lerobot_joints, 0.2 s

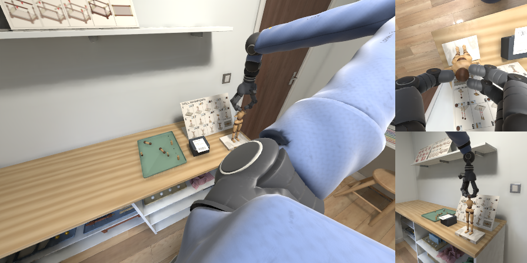R joints 40 128 -56 112 -71 22 46, 273 -849 291, 0 -1 -100, 76 65 0, 24, tips 0 -24 159, 15 23 160, -15 22 160. Torso joints 720. Base. Head -56 40. Camera 98 -80 725, 43 -63 -64, -83 -56 0
{"j1.pos": 40.4, "j2.pos": 128.0, "j3.pos": -56.2, "j4.pos": 112.4, "j5.pos": -70.5, "j6.pos": 21.7, "j7.pos": 46.3, "grip.pos": 16, "thumb_x.pos": 0.0, "thumb_y.pos": -23.9, "thumb_z.pos": 158.9, "index_x.pos": 15.2, "index_y.pos": 22.5, "index_z.pos": 160.3, "middle_x.pos": -15.2, "middle_y.pos": 21.9, "middle_z.pos": 160.0, "t1.pos": 719.8, "forward.pos": 0.0, "left.pos": 0.0, "turn_left.pos": 0.0, "pan.pos": -56.2, "tilt.pos": 39.8}

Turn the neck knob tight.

{"j1.pos": 38.2, "j2.pos": 128.7, "j3.pos": -55.8, "j4.pos": 112.5, "j5.pos": -68.7, "j6.pos": 22.3, "j7.pos": 23.6, "grip.pos": 15, "thumb_x.pos": 0.0, "thumb_y.pos": -23.8, "thumb_z.pos": 159.0, "index_x.pos": 15.2, "index_y.pos": 22.7, "index_z.pos": 160.5, "middle_x.pos": -15.2, "middle_y.pos": 21.5, "middle_z.pos": 159.9, "t1.pos": 720.0, "forward.pos": -0.1, "left.pos": 0.0, "turn_left.pos": 0.0, "pan.pos": -56.1, "tilt.pos": 39.8}
